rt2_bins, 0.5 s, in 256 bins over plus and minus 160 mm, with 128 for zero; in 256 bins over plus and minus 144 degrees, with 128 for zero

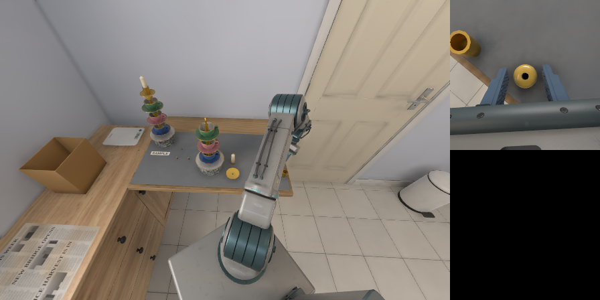R 326 -433 851, -8 49 -87, 99 17 0, 46. Base. Head -31 48. Camera -9 109 1554, 58 -35 -74, -52 -86 0

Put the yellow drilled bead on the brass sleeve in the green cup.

0 128 128 127 128 128 128 205 128 128 128 128 128
